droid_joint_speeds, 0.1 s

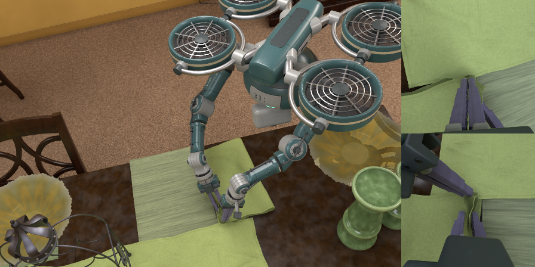R joints 48 15 -58 55 70 -53 -18, 453 -20 38, 24 52 -82, 69 -68 -23, 13. L joints 57 -4 -54 36 42 -64 -105, 482 22 45, 27 -17 -95, 64 -70 31, 2. Torso joints 564. Camera 976 459 1510, -43 -41 -80, -56 82 -12

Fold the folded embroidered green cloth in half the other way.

[0.03, -0.01, 0.02, -0.08, 0.05, -0.02, -0.08, 0.70, 0.00, 0.00, 0.00, 0.00, 0.00, 0.00, 0.00, 1.00, 0.000]
